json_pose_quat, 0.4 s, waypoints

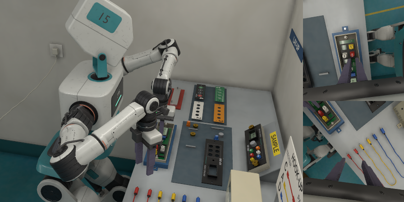R 321 -324 138, 1 0 -100, 68 -74 0, 60. L 331 -48 56, 0 0 -100, -100 3 0, 15. Base. Camera 461 -1283 955, -11 86 -50, 99 16 5
{"right": {"position": [0.321, -0.324, 0.138], "rotation": [0.001, 0.932, 0.362, 0.003], "gripper": 0.060}, "left": {"position": [0.331, -0.048, 0.056], "rotation": [0.000, -0.698, 0.716, -0.001], "gripper": 0.015}, "base": [0.000, 0.000, 0.000]}

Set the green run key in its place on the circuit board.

{"right": {"rotation": [0.000, 0.932, 0.362, 0.002]}, "left": {"position": [0.334, -0.047, 0.046], "rotation": [0.000, -0.703, 0.711, -0.001], "gripper": 0.012}}
